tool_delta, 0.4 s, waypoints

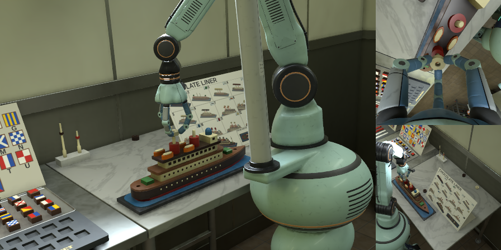R -68 415 1274, 0 100 -1, 64 -1 -77, 26, tips 0 -23 145, 18 10 145, -17 10 144. Base. Camera 1430, -2 30 95, 100 6 0

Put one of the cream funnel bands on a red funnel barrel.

R500500508500500500485t500506498i492495497m508495497 B500500500
